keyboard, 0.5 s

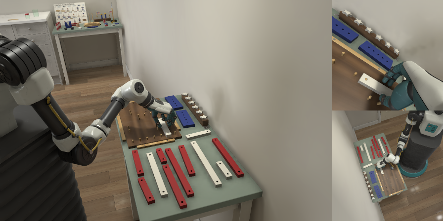R -32 625 994, 7 100 3, 97 -7 24, 26, tips 14 26 124, 24 67 125, 6 67 125, -10 41 60, -22 39 54. Base. Camera 663, -2 49 87, 100 4 0

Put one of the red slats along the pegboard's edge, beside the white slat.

> d34 r28 s33 j1 index -1 0 0 ring 0 -2 3 little 0 0 3
